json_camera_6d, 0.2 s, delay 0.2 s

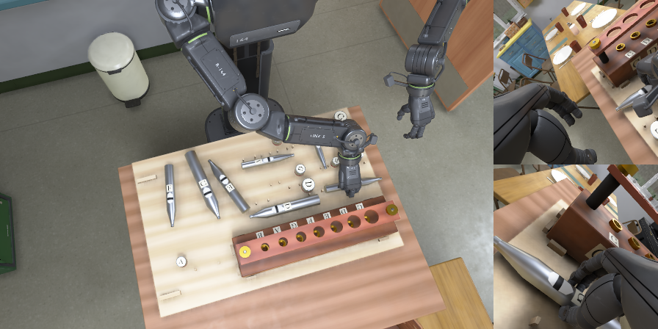R 315 64 1147, 1 33 94, 17 93 -33, 20, tips 12 22 104, 20 54 106, 5 55 105, -8 36 47, -18 35 43. L 437 -107 1025, -4 31 95, -33 -90 28, 41, tips 13 -13 104, 20 -66 105, 5 -66 105, -8 -34 55, -18 -32 50. Base. Camera 1133, -1 -33 -94
{"right": {"position": [0.315, 0.064, 1.147], "rotation": [0.986, -0.159, 0.047, 0.166, 0.931, -0.326], "gripper": 0.020, "thumb": [0.012, 0.022, 0.104], "index": [0.020, 0.054, 0.106], "middle": [0.005, 0.055, 0.105], "ring": [-0.008, 0.036, 0.047], "little": [-0.018, 0.035, 0.043]}, "left": {"position": [0.437, -0.107, 1.025], "rotation": [-0.943, 0.301, -0.139, -0.329, -0.903, 0.276], "gripper": 0.041, "thumb": [0.013, -0.013, 0.104], "index": [0.020, -0.066, 0.105], "middle": [0.005, -0.066, 0.105], "ring": [-0.008, -0.034, 0.055], "little": [-0.018, -0.032, 0.050]}, "base": [0.000, 0.000, 0.000]}

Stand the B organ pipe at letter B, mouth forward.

{"right": {"position": [0.313, 0.051, 1.106], "rotation": [0.975, -0.193, 0.109, 0.220, 0.904, -0.367], "gripper": 0.005, "thumb": [0.014, 0.041, 0.098], "index": [0.019, 0.044, 0.103], "middle": [0.005, 0.047, 0.102], "ring": [-0.008, 0.035, 0.047], "little": [-0.018, 0.034, 0.044]}, "left": {"position": [0.422, -0.111, 1.026], "rotation": [-0.986, 0.156, -0.053, -0.164, -0.885, 0.436], "gripper": 0.032, "thumb": [0.013, -0.021, 0.104], "index": [0.020, -0.062, 0.105], "middle": [0.005, -0.061, 0.104], "ring": [-0.008, -0.034, 0.055], "little": [-0.018, -0.033, 0.049]}, "base": [0.000, 0.000, 0.000]}
